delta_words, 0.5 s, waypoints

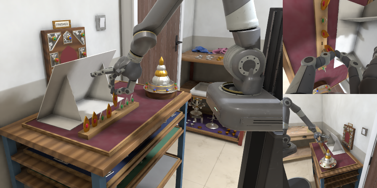R -103 351 1007, -41 88 23, -77 -47 43, 0, tips 0 4 168, 30 126 155, 0 22 181, -30 127 155. Base. Camera 486, 0 34 94, 100 0 0

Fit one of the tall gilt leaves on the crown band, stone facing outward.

R right 45 up 73 away 47 ccw 4t500502499i500499500m500484494r500500500 B500500500
